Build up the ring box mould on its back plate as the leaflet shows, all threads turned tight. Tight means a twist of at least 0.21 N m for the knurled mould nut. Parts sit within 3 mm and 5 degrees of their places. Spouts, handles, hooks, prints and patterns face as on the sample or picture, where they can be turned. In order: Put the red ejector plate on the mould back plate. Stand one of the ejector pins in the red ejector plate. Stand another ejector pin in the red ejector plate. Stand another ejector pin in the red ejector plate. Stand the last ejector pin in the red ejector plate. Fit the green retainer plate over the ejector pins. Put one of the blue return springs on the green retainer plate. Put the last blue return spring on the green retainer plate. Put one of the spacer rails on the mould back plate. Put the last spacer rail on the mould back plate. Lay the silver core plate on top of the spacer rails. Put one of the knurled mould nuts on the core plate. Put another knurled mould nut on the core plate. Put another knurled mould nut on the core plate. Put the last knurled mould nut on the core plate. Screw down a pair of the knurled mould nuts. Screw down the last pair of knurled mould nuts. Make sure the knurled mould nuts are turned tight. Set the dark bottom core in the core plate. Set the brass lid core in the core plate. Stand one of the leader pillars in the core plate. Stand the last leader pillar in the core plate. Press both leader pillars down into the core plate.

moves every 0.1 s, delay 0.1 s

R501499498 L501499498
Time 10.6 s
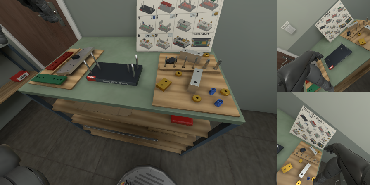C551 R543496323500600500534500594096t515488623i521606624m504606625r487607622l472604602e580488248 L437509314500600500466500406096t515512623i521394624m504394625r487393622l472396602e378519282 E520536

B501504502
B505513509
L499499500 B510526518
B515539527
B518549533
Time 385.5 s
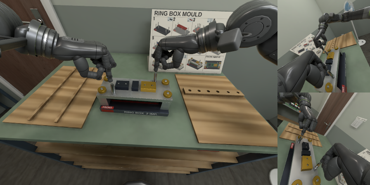C546 R515544326468594511423467554000t521544580i517548624m506544574r490540566l477539559e615532273 L476543310534594506416533458000t521456580i518454624m506457575r490459567l477462560e377534261 E496530

hold
R499502500 L500502500
R500503500 L500502500
L500502500
R500501500
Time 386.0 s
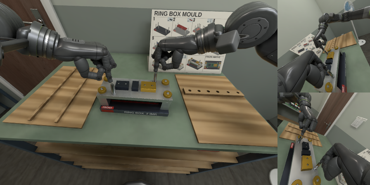C546 R515545327468594511423467555000t521544580i517548624m506544574r490540566l477539559e615533273 L476544311534594506416533458000t521456580i518454624m506457575r490459567l477462560e377535261 E496530

hold
hold
R502490498 L498489499
R505480495 L493478498
R515475486 L479473496e495491490
R526478477e517496478 L464477495
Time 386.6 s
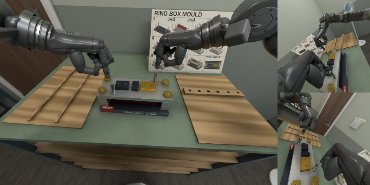C546 R517539324468594511423467555000t521544580i517548624m506544574r490540566l477539559e615531272 L473538310534594506416533458000t521456580i518454624m506457575r490459567l477462560e377532260 E496530

R533480471 L454478494
R535482469 L453480493
R536485469 L452482494
R536485470 L454483495
R535485470 L461485495
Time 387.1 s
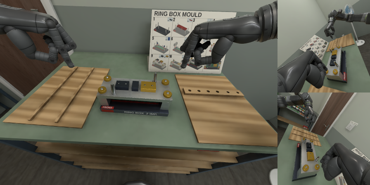C546 R534530310467594511423467555000t521544580i517548624m506544574r490540566l477539559e626533256 L450528308534594507416534457000t521456580i518454624m506457575r490459567l477462560e370534249 E496530

R534485471 L471488495
R529488475 L484493497
R521490481
R511495489
R504498496
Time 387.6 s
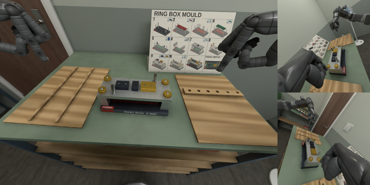C546 R547525299467594511423467555000t521544580i517548624m506544574r490540566l477539559e631536246 L442525307534594506416533458000t521456580i518454624m506457575r490459567l477462560e368535247 E496530

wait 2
R500499499
hold
L500499499
R500498499 L500498498
R500497498 L500497498
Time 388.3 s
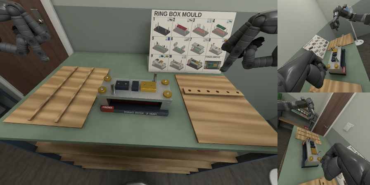C546 R547525299468594511423467555000t521544580i517548624m506544574r490540566l477539559e631536246 L442525307534594506416533457000t521456580i518454624m506457575r490459567l477462560e368534246 E496530

hold
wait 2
Lt500500501i500497501
Lt499500511i499486504m500500506r500501502
Lt498510531i499468505m499494525r500501518l501502508
Lt495535542i501452502m498469544r499484544l500496531
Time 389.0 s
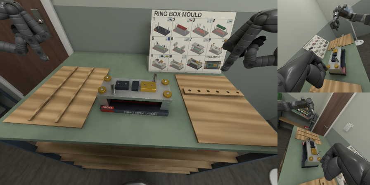C546 R547524299468594511423467555000t521544580i517548624m506544574r490540566l477539559e631536246 L442524307534594506416533457000t521456586i517447626m506457578r490460568l477462560e368534247 E496530

Lt495552531i503457498m499444542r498452552l497468547
Lt497546513i503473497m502448525r498438535l495434533
Lt499525500i502484496m499470506r499449511l496442512
Lt500510498m499485500r500479500
Li501494498r500490499l499489495
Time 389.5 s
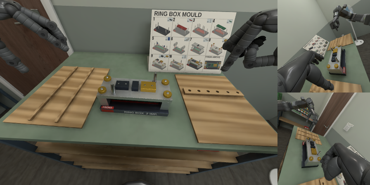C546 R547524299468594511423467555000t521544580i517548624m506544574r490540566l477539559e631536246 L442524307534594506416533457095t516510624i520398625m505400625r488399622l473403606e368534247 E496530

Ll499494497
Rt500500504i499505501m500500501 Lr500496499
Rt499496522i499521504m499502515r500498508l501499503
Rt496476541i500541504m498516537r499505532l501498520
Rt495452539i501549499m498548547r497536553l498515542
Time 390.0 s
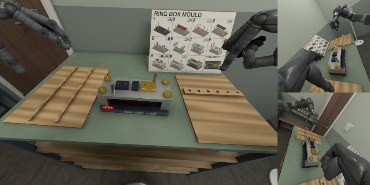C546 R547524299468594511423467555000t520544593i516560627m506544583r490539571l478538561e631536246 L442524307534594506416533457096t516512623i521396625m504394626r488393621l472396602e368534247 E496530

Rt496448521i505536496m499558534r498565545l494550544
Rt498467504i504520496m500540514r499560522l494562524
Rt499485497m500521501r499531503l496550500
Rm500509499r500512498l500520494
Rt500497499l500509495
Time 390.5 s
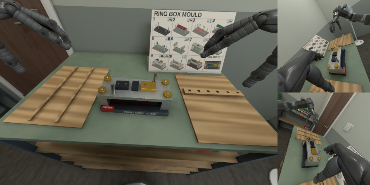C546 R547524299468594511423467555096t515490624i520603625m504602626r488602622l472599605e631536246 L442524307534594506416533457096t516512623i521396625m504394626r488393621l472396602e368534247 E496530

Rm500503500
hold
hold
hold
hold
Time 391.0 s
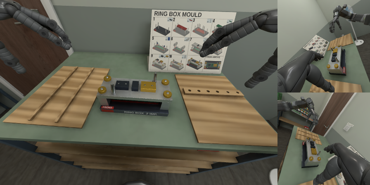C546 R547524299468594511423467555096t515488623i521604625m504607625r488607621l472602604e631536246 L442524307534594506416533457096t516512623i521396625m504394626r488393621l472396602e368534247 E496530

hold
hold
hold
hold
hold
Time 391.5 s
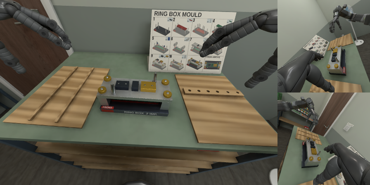C546 R547524299468594511423467555096t515488623i521604625m504607625r488607621l472602604e631536246 L442524307534594506416533457096t516512623i521396625m504394626r488393621l472396602e368534247 E496530

hold
hold
hold
hold
hold
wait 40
done
